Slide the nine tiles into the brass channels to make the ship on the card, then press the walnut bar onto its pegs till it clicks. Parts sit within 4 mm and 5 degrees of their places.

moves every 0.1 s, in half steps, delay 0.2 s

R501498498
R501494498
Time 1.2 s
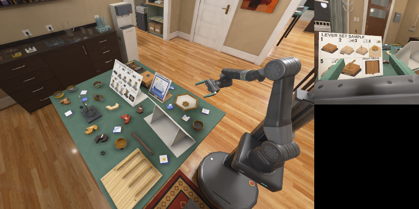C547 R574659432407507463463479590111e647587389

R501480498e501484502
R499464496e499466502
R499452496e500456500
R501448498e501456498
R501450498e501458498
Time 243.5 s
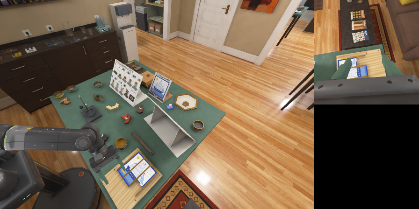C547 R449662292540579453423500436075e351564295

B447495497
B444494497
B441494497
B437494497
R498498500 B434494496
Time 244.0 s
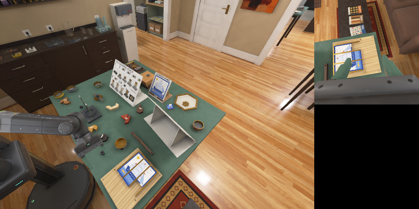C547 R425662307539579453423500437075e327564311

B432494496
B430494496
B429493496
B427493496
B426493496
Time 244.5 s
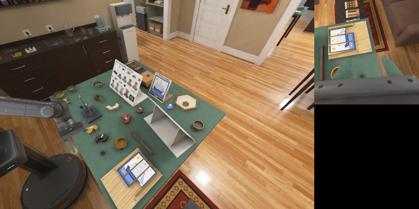C547 R396662327538579452422500438075e297564333

B426493496
B426493496
B426493495
B426493495
B427493496
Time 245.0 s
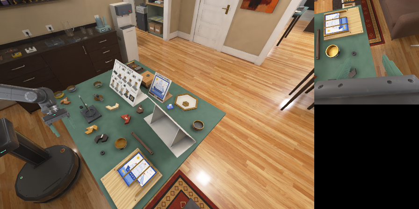C547 R363662349538579451421500439075e265564357

B429494496
B431494496
B432494496
B435494497
B438494497
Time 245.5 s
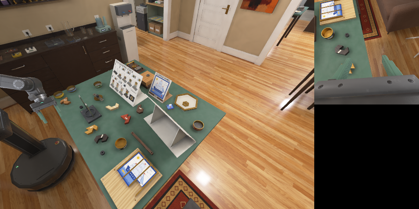C547 R333662371537579451420500440075e235564380

B441494497
B444494496
B448495497
B452496497
B456496498
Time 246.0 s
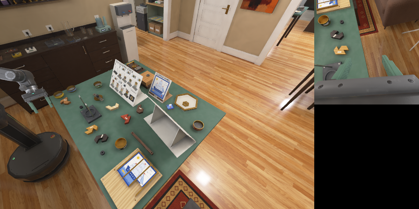C547 R308662389536579450419500441075e211564399

B461496498
B466497498
B470497498
B475497498
B480498499
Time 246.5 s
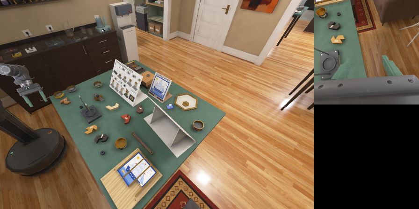C547 R293662401536579450419500442075e195564412

B486499499
B491499500
hold
B497501498
B493504493
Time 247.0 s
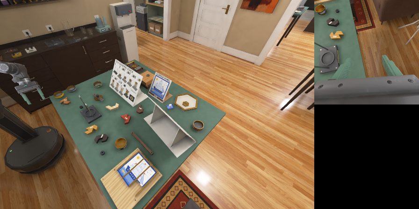C547 R287662406536579450418500442075e189564416

B486507487
B480510482
B474513478
B469515473
B463518468
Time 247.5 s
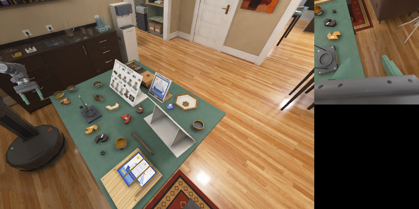C547 R284662405533579448416500447075e186564421

B459521464
B455523460
B451525456
B446528453
B443530450
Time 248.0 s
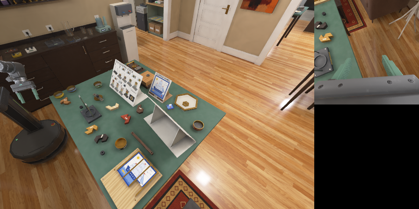C547 R273662407525579444409500459075e179564436

B441531448
B439532446
B437533444
B436534443
B436534443
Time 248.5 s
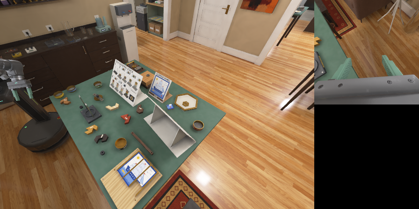C547 R258662412514579440402500478075e172564460

B436534443
B436534443
B437534444
B439533445
B441531447
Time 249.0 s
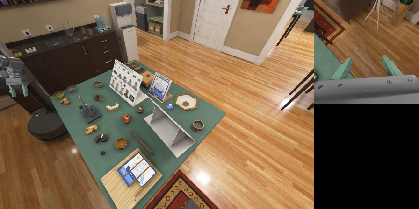C547 R244662421501579438400500499075e170564486

B443529450
B447528453
B450526456
B454523460
B459521464
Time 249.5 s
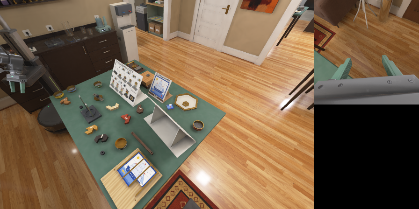C547 R234662430489579439402500518075e173564508

B464519468
B468516472
B473513477
B479510482
B486507487
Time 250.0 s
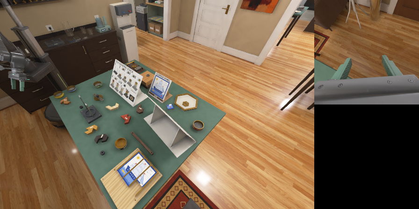C547 R229662437482579441404500529075e177564521

B492504492
hold
B496502500
B492505500
B487508500
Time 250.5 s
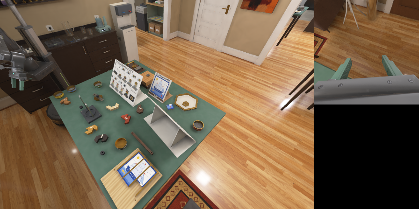C547 R228662439481579442405500532075e179564524

B482511500
B477515500
B473518500
B469521500
B464523500
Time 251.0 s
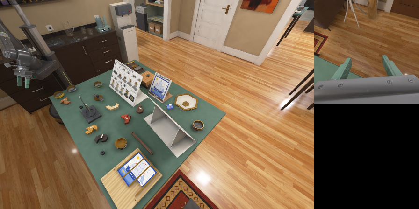C547 R238662450481579442405500532075e187564534

B460526500
B457528501
B453530501
B450532500
B447535500
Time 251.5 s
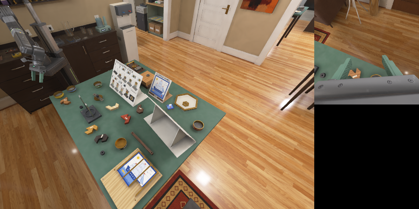C547 R254662468481579442405500531075e205564553

B445536500
B443537500
B441538500
B439540500
B438540500
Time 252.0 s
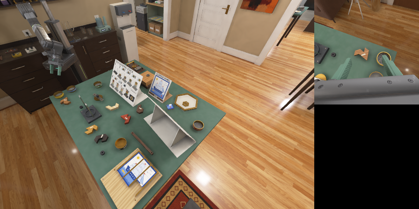C547 R279662494481579442405500532075e230564579

B438540501
B438540501
B438541500
B439540500
B440539500
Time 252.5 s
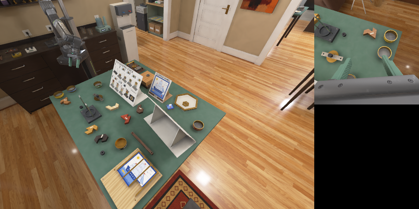C547 R307662524481579441405500531075e257564609

B441538500
B443537500
B445536500
B448534500
B451532500
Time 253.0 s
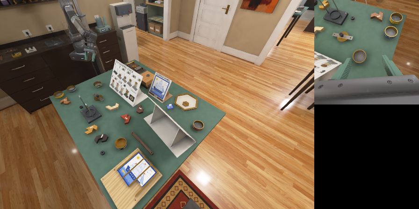C547 R332662551481579441405500531075e283564637

B454530501
B457528500
B461525500
B465523500
B469520500
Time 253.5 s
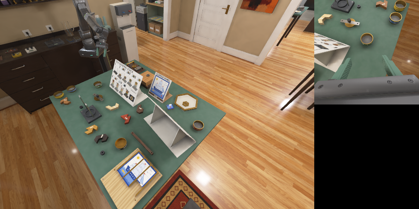C547 R352662573481579441405500531075e303564658

B474517500
B479514500
B483511500
B488508500
B493504500
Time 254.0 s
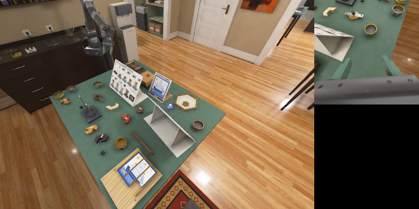C547 R363662585481579441405500531075e314564670

B497502500
B496503498
B492506494
B487510489
B482513485
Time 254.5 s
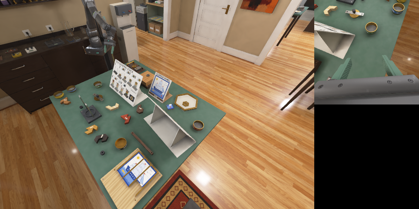C547 R365662587481579442405500532075e316564672

B477517481
B472521477
B467525474
B463528471
B460530468
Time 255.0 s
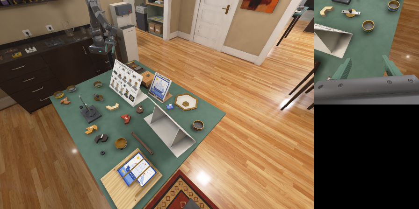C547 R366662592476579443408500539075e324564681

B457533464
B453536461
B450539459
B448540458
B446542456
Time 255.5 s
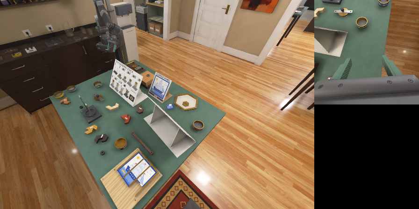C547 R369662601469579447414500551075e339564695

B445543455
B444545453
B443545453
B442545453
B442545453
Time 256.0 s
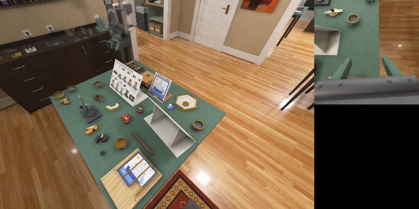C547 R374662612460579453424500565075e361564709

B443545453
B444544454
B445543455
B447541456
B450539458
